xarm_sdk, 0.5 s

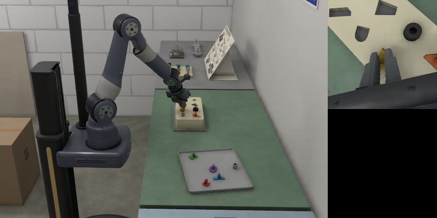R 419 288 89, 25 47 -85, 87 -48 -1, 11. Base. Camera 399 -1549 930, -4 90 -43, 100 4 0
arm.set_servo_cartesian([419.0, 287.7, 88.9, -179.6, -32.0, 60.8])
arm.set_gripper_position(83)
base.move(0.0, 0.0, 0.0)

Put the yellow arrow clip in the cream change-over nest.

arm.set_servo_cartesian([419.7, 288.5, 84.2, -179.6, -32.0, 60.3])
arm.set_gripper_position(0)
